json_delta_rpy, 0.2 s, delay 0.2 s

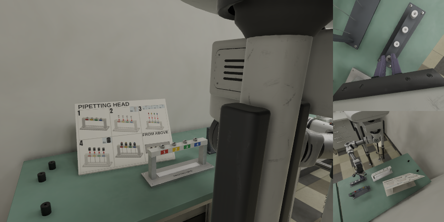R 554 -389 66, 19 -25 -95, -78 -63 0, 15. Base. Camera 11 322 449, 82 -52 -24, -54 -84 1

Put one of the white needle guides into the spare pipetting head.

{"arm": {"position": {"x": 4.0, "y": 33.3, "z": 31.0}, "rotation": {"roll": -0.2, "pitch": 0.1, "yaw": 4.3}, "grip": 0.07}}
